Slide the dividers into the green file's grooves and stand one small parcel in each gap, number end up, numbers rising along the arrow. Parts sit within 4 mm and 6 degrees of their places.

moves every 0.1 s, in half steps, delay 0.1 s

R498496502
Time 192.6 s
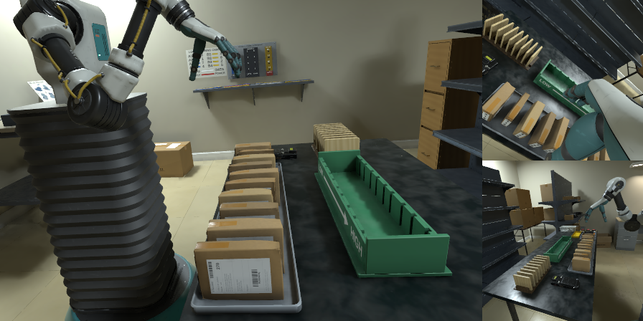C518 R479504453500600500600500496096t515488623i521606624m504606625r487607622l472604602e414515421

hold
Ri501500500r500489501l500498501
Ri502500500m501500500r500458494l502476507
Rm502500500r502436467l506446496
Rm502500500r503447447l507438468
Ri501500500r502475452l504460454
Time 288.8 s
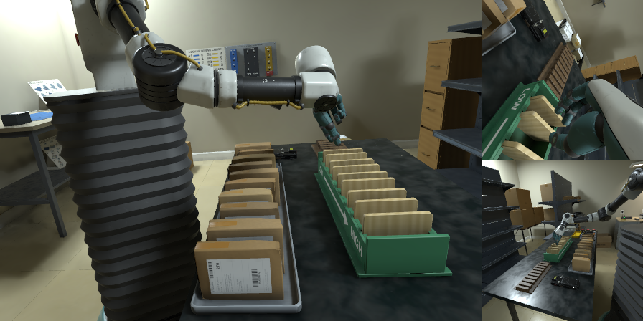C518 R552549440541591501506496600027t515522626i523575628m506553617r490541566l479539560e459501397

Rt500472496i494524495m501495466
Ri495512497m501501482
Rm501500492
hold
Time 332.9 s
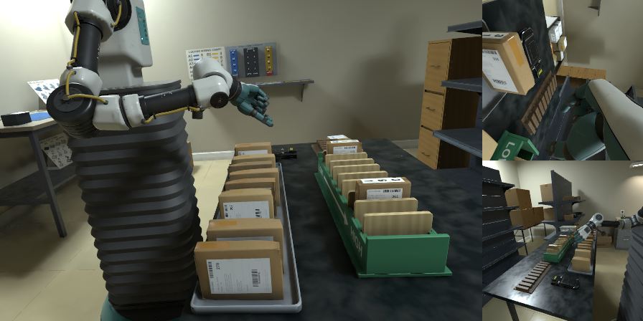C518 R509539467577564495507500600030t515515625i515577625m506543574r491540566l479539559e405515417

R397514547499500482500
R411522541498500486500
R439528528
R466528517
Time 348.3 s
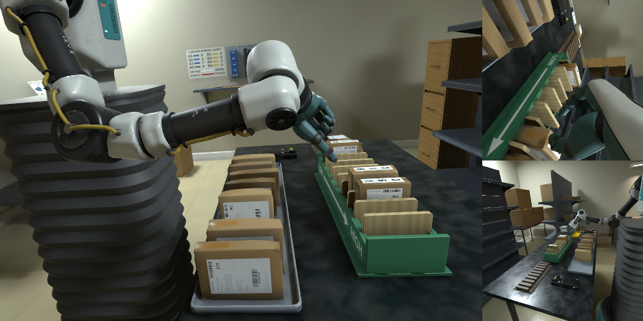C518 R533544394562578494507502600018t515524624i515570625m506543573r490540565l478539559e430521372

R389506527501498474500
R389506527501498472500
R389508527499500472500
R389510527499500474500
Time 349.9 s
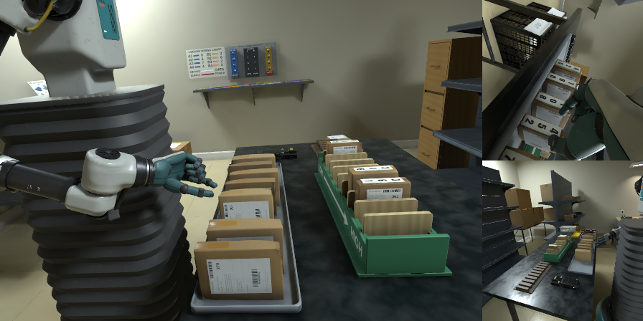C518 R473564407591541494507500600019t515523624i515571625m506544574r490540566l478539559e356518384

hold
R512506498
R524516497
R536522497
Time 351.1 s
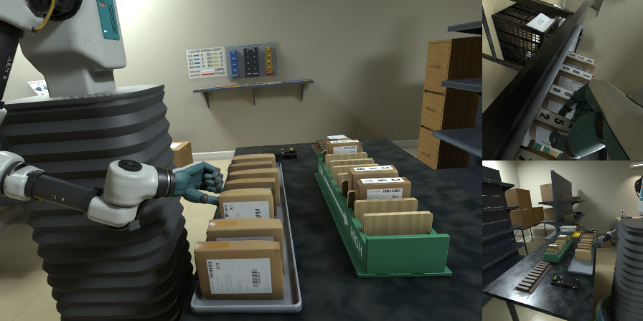C518 R483570407591541494507500600013t515528624i515567625m506544574r490540566l478539559e365525387

Rt500503499i500497499m500500499
Rt501506498i501494498m500500497r500500497l501500497
hold
R504498500m500500497r500500497
R506500500m500500497r500500497l501501498
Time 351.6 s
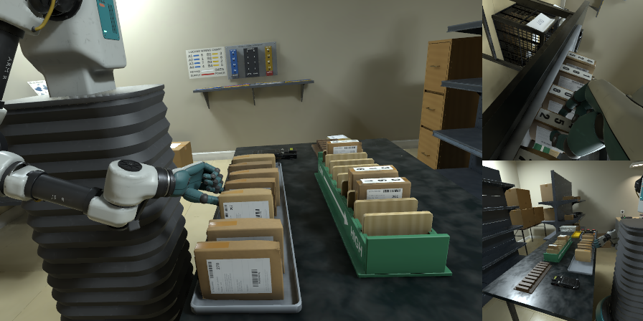C518 R482570407591541494507500600011t515529624i516566625m506544572r490540563l479539557e365525387

Rm500500497l501501498
Rm500500497r500500497l500501498
hold
Rm500500497r500501498l500501498
hold
R506494502
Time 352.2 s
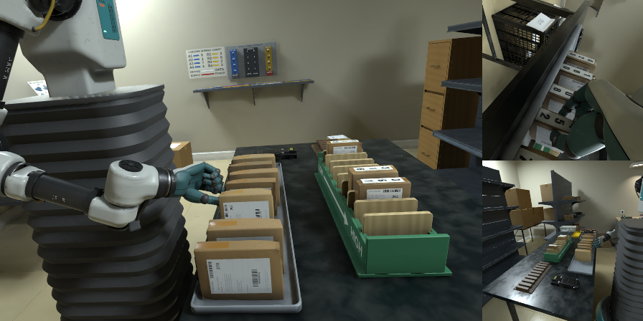C518 R483570406591541494507500600011t515529624i516566625m506544567r490541559l479541553e366525387

R512484500m500501498r500501499
R520468501
R528452499500500502500
R536436499500500504500
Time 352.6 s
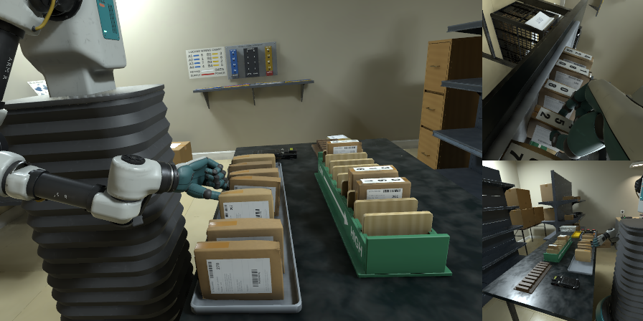C518 R485566406591541494507500600012t516529624i516566625m506545565r490542558l479541553e367525385

R544422499500500504500
R550408497500500504500
R552402497500500506500
R554398498502500508500
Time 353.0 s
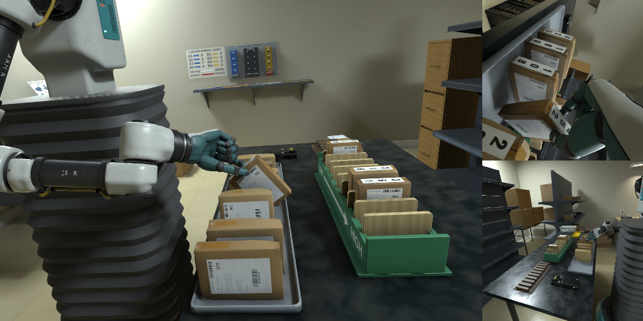C518 R494550406590544493507500600012t516529624i516566625m506545564r490542558l479541553e374523374

R554396498502500510500
R552400495502500512500
R550410493502500512500
R548422485502500514500
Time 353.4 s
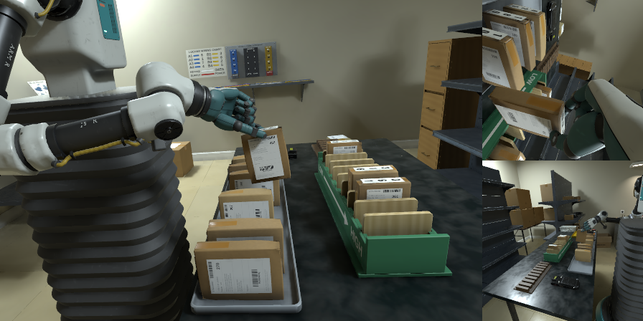C518 R505530404587550494507501600012t516529624i516566625m506545564r490542558l479541553e390519359

R551434477502500514500t499506499
R553448467502500512500
R555458460502500512500
R555470450502500514500
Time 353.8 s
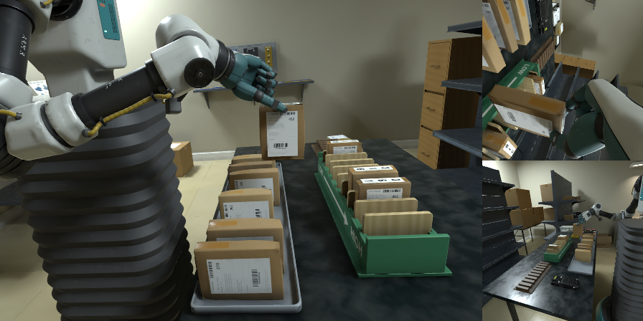C518 R515519399582558494507500600012t515529624i516566625m506545564r490542558l479541553e407516354

R558478442502500514500
R562490432502500516500
R564498424499500518500
R566506418499502518500
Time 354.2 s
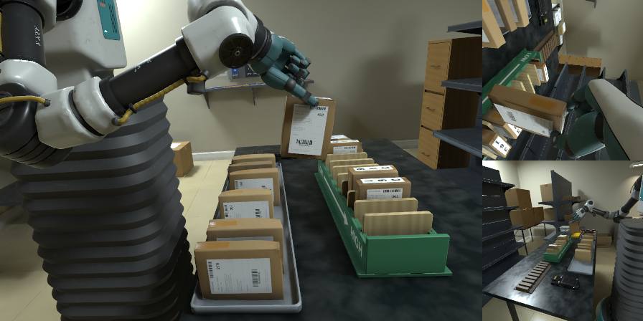C518 R527516386575566495506500600012t515529624i516566625m506545564r490542558l479541553e421512354

R566512414500502516500
R564516414500500516500
R560516418500500514500
R554514426500502512500
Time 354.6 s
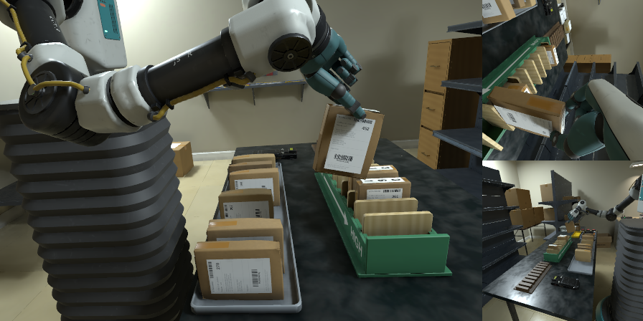C518 R541520368566575496506500600012t515529624i516566625m506545564r490542558l479541553e437507356

R546514437500502508500
R533514453500500506500
R521518471
R512520486
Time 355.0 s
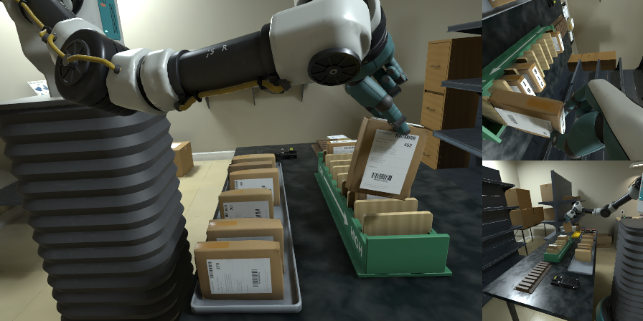C518 R550524356562579497506500600012t515529624i516566625m506545564r490542558l479541553e450497358

R506522496
R504514500
R500506502
hold
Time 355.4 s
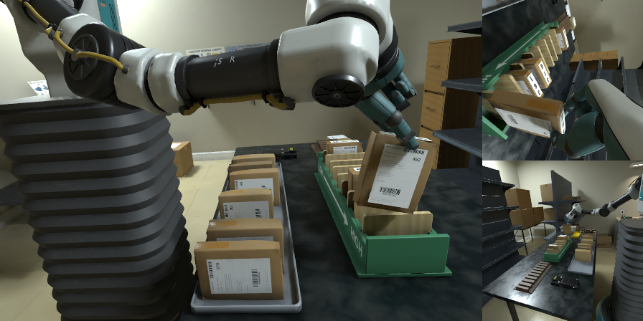C518 R552528355562579496506500600012t515529624i516566625m506545564r490542558l479541553e452496359

hold
hold
hold
hold
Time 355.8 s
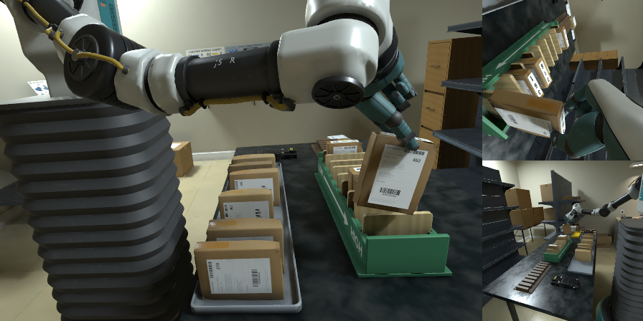C518 R552528355562579496506500600012t515529624i516566625m506545564r490542558l479541553e452496359

R496494502
R496492502
hold
hold
hold
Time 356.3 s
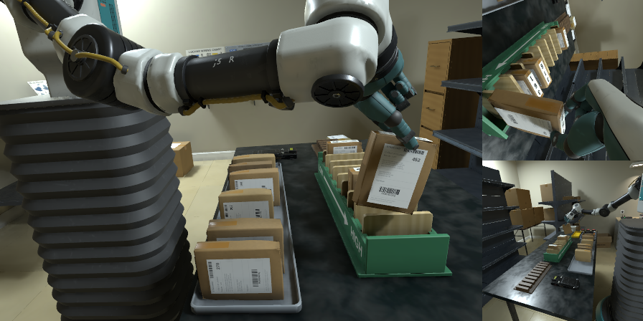C518 R552528355562579496506500600012t515529624i516566625m506545564r490542558l479541553e452496359

R498502502500502488500
R498508500503502476500
R496512498503502474500
R500510498501502480500
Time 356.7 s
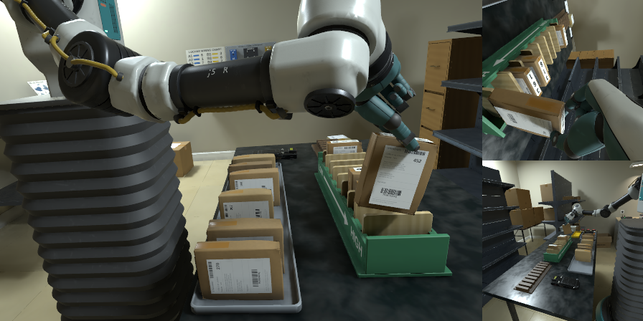C518 R552529355567574496507499600012t515529624i516566625m506545564r490542558l479541553e449499359

R506522500
R510530502
R506522504
hold
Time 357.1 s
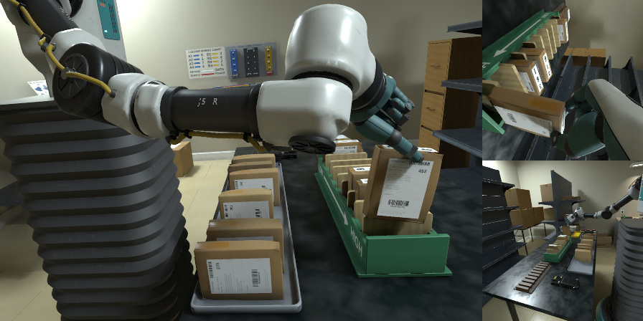C518 R554534354573568496508498600012t515529624i516566625m506545564r490542558l479541553e448501360

hold
hold
hold
R506498504500498500500t501506499
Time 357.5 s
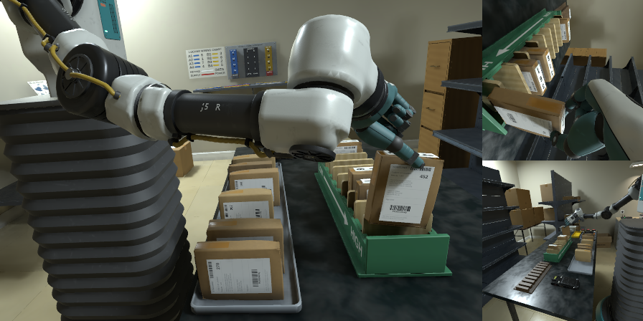C518 R554535354573568496508498600012t515529624i516566625m506545564r490542558l479541553e448502360

R512504504502498500500
R514514504
R510526502
R510538500498500498500
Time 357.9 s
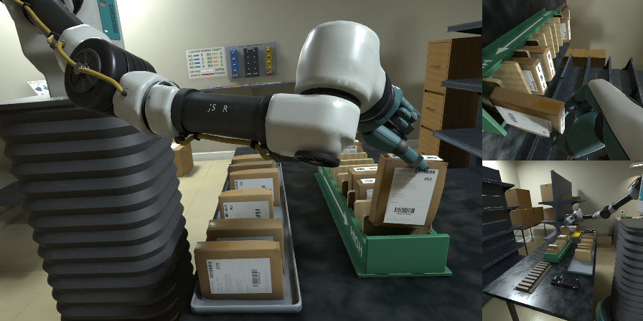C518 R556537354573568497507497600012t515529624i516566625m506545564r490542558l479541553e451500362

R506546500498500496500
R490550502498500486500
R474550503499500476500
R468544503497500476500
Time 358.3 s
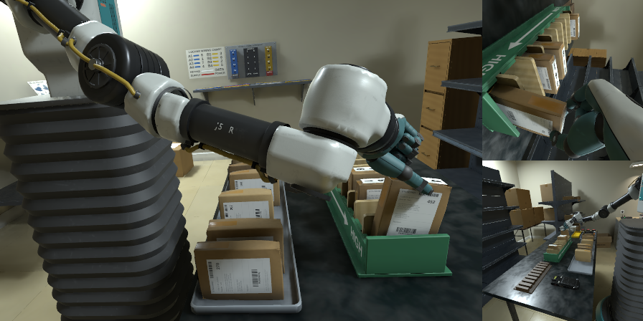C518 R557546354576565497507497600012t515529624i516566625m506545564r490542558l479541553e454499364

R476530503499500482500t500504499i500496499
R488514504498500490500t500501500i500499500
Rt500499500i500501500
R498498504t500497500i500502500
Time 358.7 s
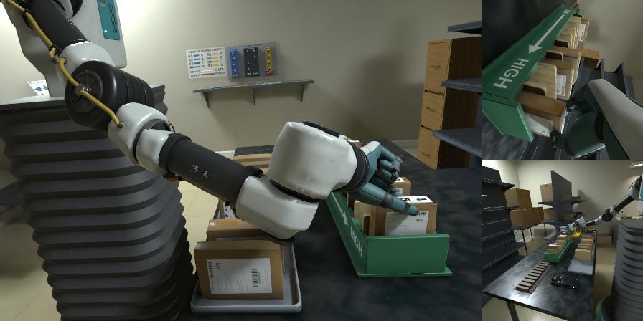C518 R553553354584554497506497600012t515529624i515566625m506545564r490542558l479541553e447507365

R498496504i500502500
R498480502
R494462504t500493500i500505500m500500501r500500501l500500501
R478450509t500493500i500507500m500499505r500499504l500500503
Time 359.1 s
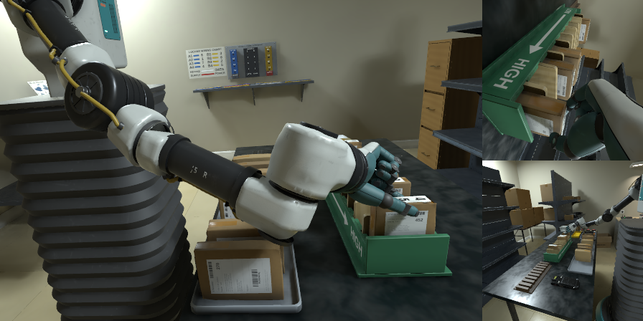C518 R553553354584554496506497600016t515526624i515569625m506545564r490542558l479541553e446507365

R457448521500500498500i500505500m500499507
R435456532500500496500t500497500m500499507r500499504l500500503
R419466542500500496500m500500505r500499504
R405476547498500496500l500500502
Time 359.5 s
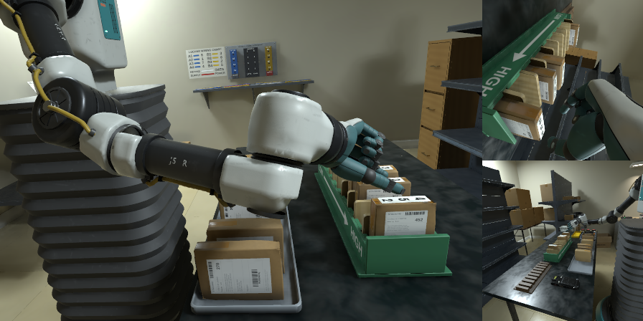C518 R546543357584553496507497600025t515520624i515575625m506544571r490541562l478541556e433513361

R397484551498500494500
R392492555500498492500m500500501r500500501
R390494559500498492500l501498502
R392498557498498492500
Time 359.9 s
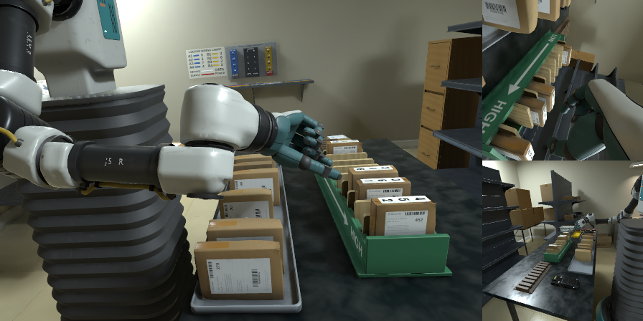C518 R525541367586550495507498600025t515519624i515575625m506544574r490540565l478541558e408515354

R392502555498498494500l500499501
R392508555498500494500l500500501
R392512555498500494500
R394520553498500494500
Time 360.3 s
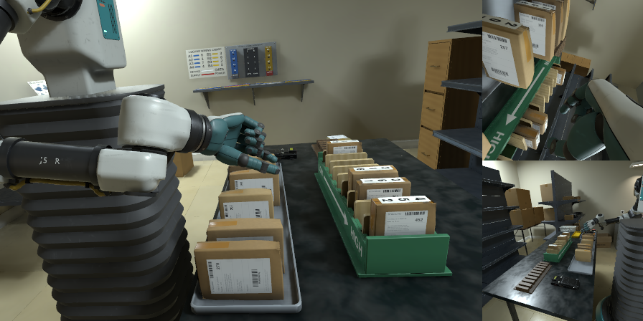C518 R503541378588546495506499600025t515519624i515575625m506544574r490540566l479539559e385508348

R399528551498498494500
R409540547498500494500
R421552542
R441560534500500496500
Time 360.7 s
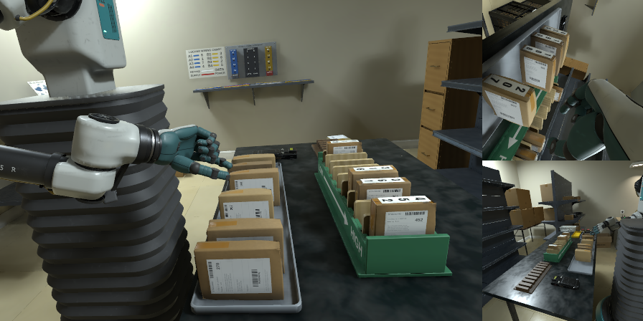C518 R482547387590542495506499600025t515519624i515575625m506544574r490540566l479539560e365503352

R457568525
R476564515500498498500
R492550508
R502528502
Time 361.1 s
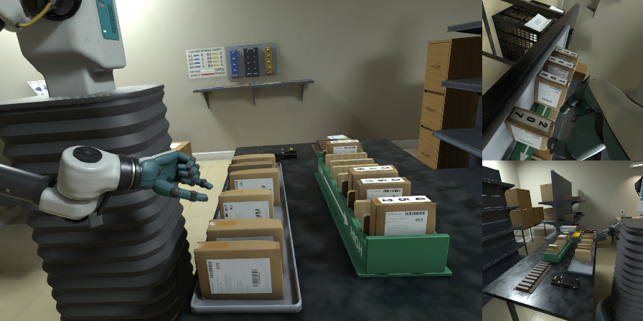C518 R472560392591540494507499600025t515519624i515575625m506544574r490540566l479539560e356510367

R502510500
R502500502
hold
hold
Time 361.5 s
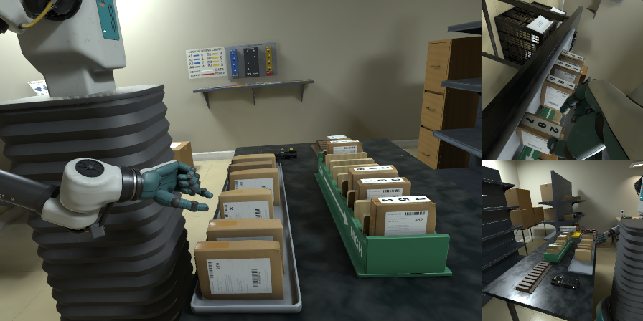C518 R472564392591540495506499600025t515519624i515575625m506544574r490540566l479539560e357512370

hold
hold
R506500500
hold
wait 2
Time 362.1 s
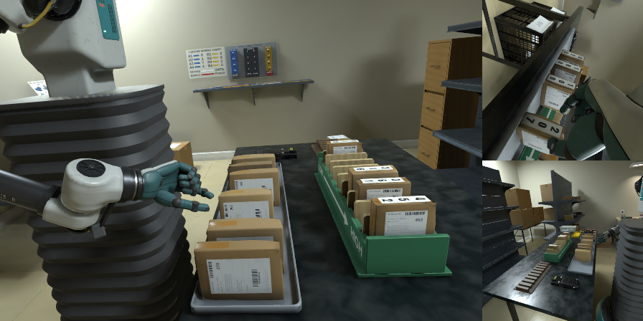C518 R472564392591540495506499600025t515519624i515575625m506544574r490540566l479539560e357512370

R512508502498502502500
R522518501
R532522499
R536520499500502500500
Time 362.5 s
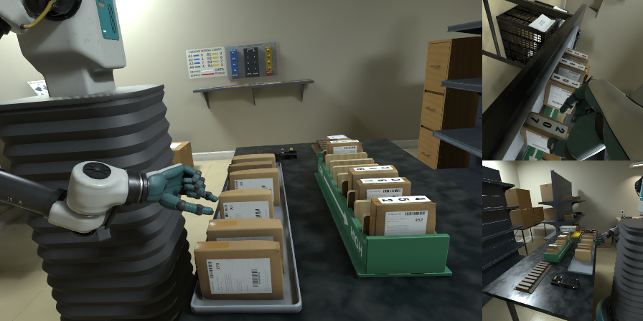C518 R475566392591541494507500600025t515519624i515575625m506544574r490540566l479539560e359514372

R532516501
R524512501t500505500i500496500
R514506500
R508502500t500505500
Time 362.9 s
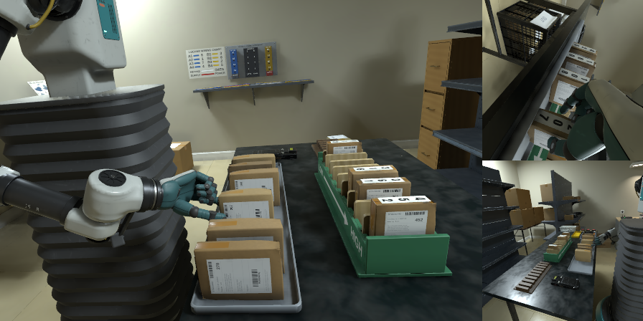C518 R481570392591540493508500600022t515521624i515573625m506544574r490540566l479539560e364519375

Rt500504500i500496500
Rt500504500
Rt500501500i500499500
Rt500505499i500496499m500500499r500501499l500500499
Rt501508498i501493498m500500497r500500497l500500497
R506492502l501500497
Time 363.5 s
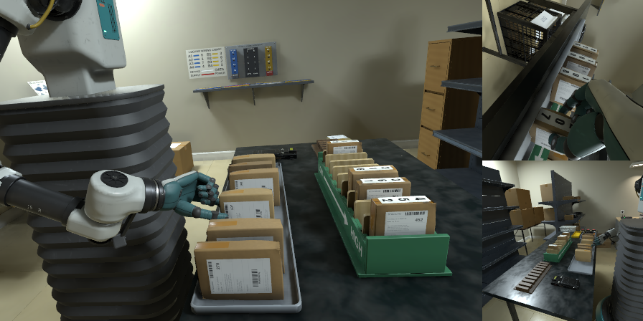C518 R481570392591541493508500600018t515525624i515570625m506544574r490540565l479539559e365520375

R512482500500500502500t501508498i501492498m500500497r500500497
R520466501m500500497r500500497l501501497
R528452499500500504500m500500497
R538434497500500506500m500500497r500500497
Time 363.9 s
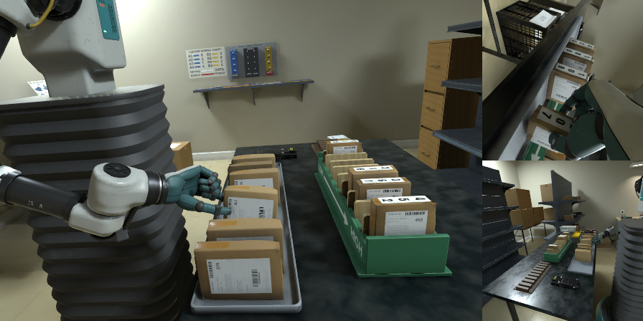C518 R483566392591541493508500600017t516525624i516570625m507544570r491540561l479540556e366519373

R546418495500500510500m500500497r499500497l500500498
R554406494502500512500
R560400490502500512500t500508499m500500497r500501498l500500498
R564400486502500512500
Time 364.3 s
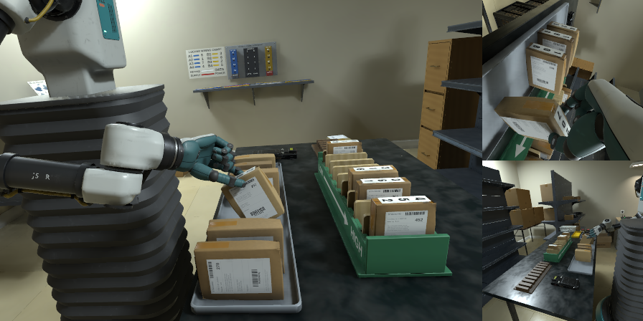C518 R493550390588548493508500600017t516525624i516570625m507544566r490540558l479540553e374514359

R565400482502500514500
R569406480503500518500t499508498m500501498r499501499l500501499
R575416476503500520500
R583428472501500522500
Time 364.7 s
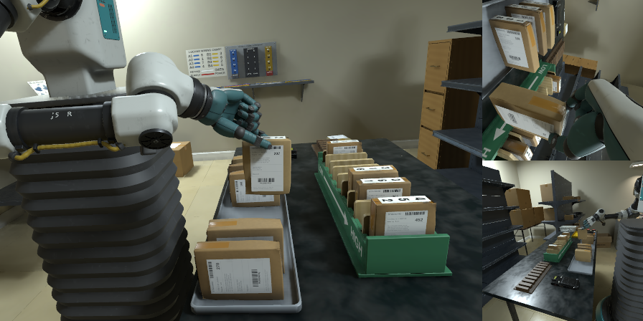C518 R506531386582557494507500600017t515526624i516570625m507544564r490541557l479541552e391505344

R593436469501500524500i501492499r500501499l500501499
R601446467503500524500
R605458465503500522500
R607470465501500522500
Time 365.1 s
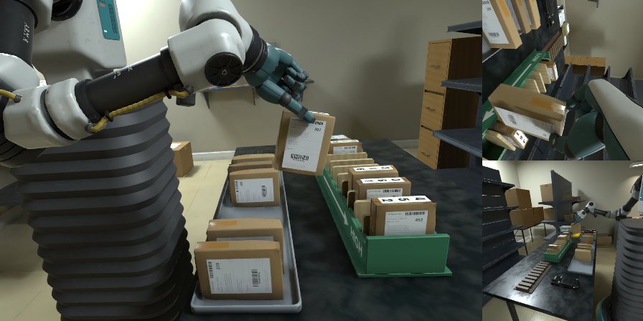C518 R525520379571570495507500600017t515526624i516570625m507545563r490542556l478542551e416509349

R603478467499500520500
R593486471500500514500
R577496474500500508500
R553506481500500504500
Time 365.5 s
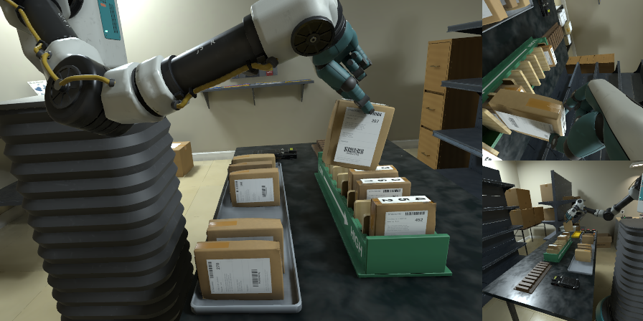C518 R545518372562578496506500600017t515526624i516570625m507545563r490542556l478542551e444505360

R528512489
R510512496
R502506500
hold
